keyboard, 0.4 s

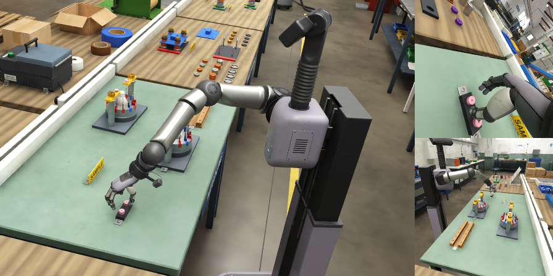R -167 948 1135, 0 100 0, -95 0 -31, 38, tips 12 14 104, 20 64 106, 5 64 105, -8 34 55. Base. Camera 1000, 6 51 86, 99 -11 0

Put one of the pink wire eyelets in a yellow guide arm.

> d1 f18 s3 x9 thumb 1 7 0 index -1 -4 0 middle 0 -5 0
